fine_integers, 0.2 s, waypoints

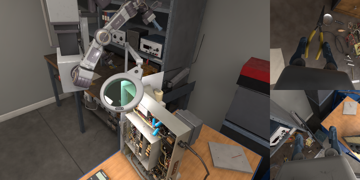R 514 -182 630, 69 -14 -71, -20 -98 0, 72. L 407 459 114, 58 11 -81, 19 -98 0, 43. Base. Camera -23 -1122 841, 34 78 -53, 93 -37 5
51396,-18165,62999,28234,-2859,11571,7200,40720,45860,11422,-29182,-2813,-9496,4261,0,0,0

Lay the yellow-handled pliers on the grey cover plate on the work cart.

51384,-18158,63000,28235,-2857,11569,7200,40675,45843,11417,-29176,-2814,-9515,3283,-4730,-1372,-240
